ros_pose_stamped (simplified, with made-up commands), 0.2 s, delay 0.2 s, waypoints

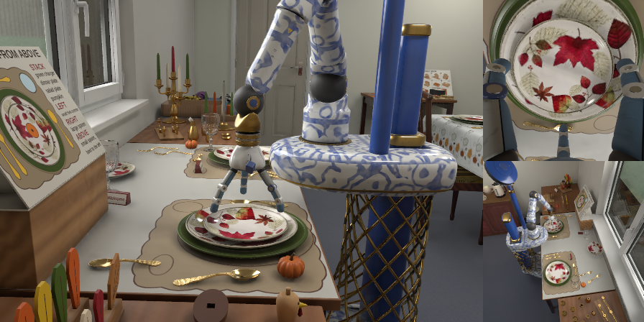R 302 287 84, 0 1 -100, 90 -44 0, 142, tips 0 -91 142, 79 46 142, -79 46 142. Base. Camera 319 1305 457, 0 -97 -25, -100 0 2
pose: {position: {x: 0.3019, y: 0.2873, z: 0.0844}, orientation: {x: -0.848, y: -0.530, z: -0.003, w: 0.004}}
gripper: {position: 0.1421}
thumb: {thumb_x: 0.0000, thumb_y: -0.0909, thumb_z: 0.1420}
index: {index_x: 0.0790, index_y: 0.0459, index_z: 0.1421}
middle: {middle_x: -0.0787, middle_y: 0.0455, middle_z: 0.1421}
base: {forward: 0.0000, left: 0.0000, turn_left: 0.000}

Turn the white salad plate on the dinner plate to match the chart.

pose: {position: {x: 0.3010, y: 0.2871, z: 0.0753}, orientation: {x: -0.905, y: -0.425, z: -0.004, w: -0.001}}
thumb: {thumb_x: 0.0000, thumb_y: -0.0910, thumb_z: 0.1419}
index: {index_x: 0.0789, index_y: 0.0459, index_z: 0.1426}
middle: {middle_x: -0.0792, middle_y: 0.0460, middle_z: 0.1423}
base: {forward: -0.0001, left: 0.0003, turn_left: 0.000}
